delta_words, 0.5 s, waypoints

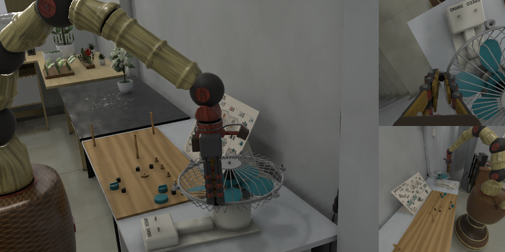R 20 552 1021, 1 100 0, 6 0 100, 13. Base. Camera 1476, -3 33 94, 100 8 0

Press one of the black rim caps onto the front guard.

R left 3 down 14 away 2 tipaway 0 close 13 B500500500
